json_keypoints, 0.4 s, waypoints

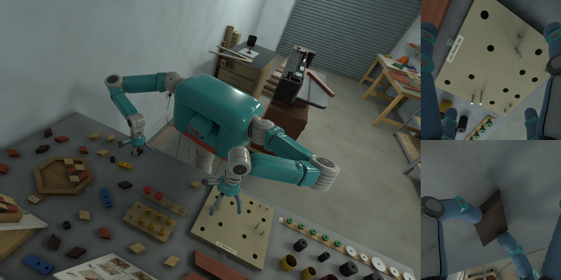R 320 -252 19, 0 -1 -100, -83 -55 0, 28, tips 0 -21 111, 96 0 108, 0 20 112, -96 0 108. L 389 308 238, 0 0 -100, 0 -100 0, 126, tips 0 73 123, 73 0 123, 0 -73 123, -73 0 123. Base. Camera 833 408 893, -68 -33 -66, -57 80 19
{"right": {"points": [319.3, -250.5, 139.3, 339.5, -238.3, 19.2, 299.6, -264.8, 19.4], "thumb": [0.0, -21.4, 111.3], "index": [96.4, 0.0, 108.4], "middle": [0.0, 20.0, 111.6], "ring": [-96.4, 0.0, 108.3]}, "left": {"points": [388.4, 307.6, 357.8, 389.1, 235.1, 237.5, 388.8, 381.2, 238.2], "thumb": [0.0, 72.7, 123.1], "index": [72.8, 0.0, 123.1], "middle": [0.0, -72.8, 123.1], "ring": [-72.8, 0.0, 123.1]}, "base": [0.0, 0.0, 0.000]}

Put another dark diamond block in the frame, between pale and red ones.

{"right": {"points": [332.4, -255.0, 199.5, 346.2, -247.2, 79.5, 319.4, -265.1, 79.6], "thumb": [0.0, -15.9, 108.6], "index": [91.8, 0.0, 112.0], "middle": [0.0, 13.3, 108.0], "ring": [-92.1, 0.0, 112.6]}, "left": {"points": [388.8, 307.5, 357.7, 389.4, 235.1, 237.4, 389.1, 381.2, 238.1]}}
